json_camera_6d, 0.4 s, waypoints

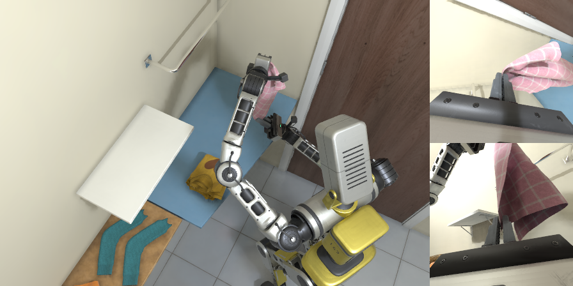R 187 -104 1625, -77 -36 -53, 6 -86 50, 8. L 182 -292 1375, 29 -53 80, -15 80 58, 2. Base. Camera 1554, 0 -50 -86
{"right": {"position": [0.187, -0.104, 1.625], "rotation": [0.640, -0.356, -0.681, 0.059, -0.861, 0.505], "gripper": 0.008}, "left": {"position": [0.182, -0.292, 1.375], "rotation": [0.945, 0.290, -0.150, -0.152, 0.798, 0.583], "gripper": 0.002}, "base": [0.000, 0.000, 0.000]}

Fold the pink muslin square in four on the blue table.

{"right": {"position": [0.187, -0.104, 1.625], "rotation": [0.640, -0.355, -0.681, 0.059, -0.861, 0.505], "gripper": 0.000}, "left": {"position": [0.182, -0.292, 1.375], "rotation": [0.945, 0.291, -0.150, -0.153, 0.798, 0.583], "gripper": 0.000}, "base": [0.000, 0.000, 0.000]}
